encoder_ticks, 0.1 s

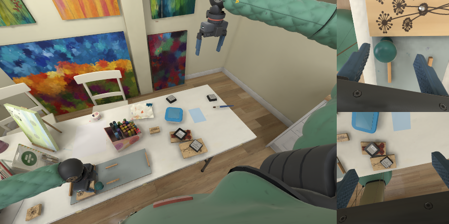R joints 107 71 -94 113 -81 98 -138, 672 -442 549, 0 0 -100, 0 -100 0, 110. L joints 61 66 -106 134 48 -70 155, 419 280 88, 1 0 -100, 97 -22 1, 66. Torso joints 817. Base. Camera 134 -28 833, 61 -23 -76, -35 -94 0
3261,2859,974,3330,1128,3165,475,110,2738,2801,837,3576,2598,1255,3810,66,817,0,0,2048

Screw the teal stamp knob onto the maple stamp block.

3261,2859,974,3330,1128,3165,475,110,2721,2797,850,3583,2592,1247,3918,64,817,0,0,2048
